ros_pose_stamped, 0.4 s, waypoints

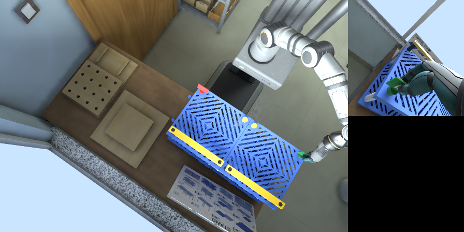R 469 407 277, -1 -4 -100, 98 -17 0, 1, tips 12 31 105, 18 43 105, 4 46 106. Base. Camera 830 -43 1264, -18 -13 -98, -57 82 -1
pose: {position: {x: 0.4685, y: 0.4065, z: 0.2769}, orientation: {x: 0.766, y: 0.643, z: -0.015, w: 0.011}}
gripper: {position: 0.0007}
thumb: {thumb_x: 0.0120, thumb_y: 0.0312, thumb_z: 0.1052}
index: {index_x: 0.0184, index_y: 0.0432, index_z: 0.1047}
middle: {middle_x: 0.0041, middle_y: 0.0459, middle_z: 0.1062}
base: {forward: 0.0000, left: 0.0000, turn_left: 0.000}

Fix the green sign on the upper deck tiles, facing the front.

pose: {position: {x: 0.4687, y: 0.4069, z: 0.2700}, orientation: {x: 0.766, y: 0.643, z: -0.016, w: 0.011}}
gripper: {position: 0.0000}
thumb: {thumb_x: 0.0126, thumb_y: 0.0427, thumb_z: 0.1017}
index: {index_x: 0.0170, index_y: 0.0359, index_z: 0.1014}
middle: {middle_x: 0.0042, middle_y: 0.0421, middle_z: 0.1044}
base: {forward: 0.0000, left: 0.0002, turn_left: 0.000}
